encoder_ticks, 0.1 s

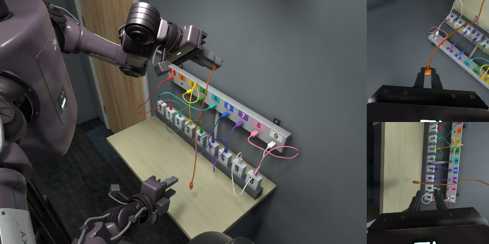R joints 49 67 -123 126 39 -12 -50, 362 -85 177, 66 64 -40, 26 30 92, 32. L joints 50 20 -53 129 16 -112 90, 502 41 490, 83 3 -56, -45 65 -62, 15. Torso joints 947. Base. Camera 300 -541 796, 16 76 -63, 98 -20 0
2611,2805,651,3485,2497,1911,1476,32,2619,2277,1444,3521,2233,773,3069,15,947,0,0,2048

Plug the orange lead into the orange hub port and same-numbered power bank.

2567,2725,646,3422,2606,1887,1201,32,2679,2292,1439,3533,2233,787,3153,0,947,0,0,2048
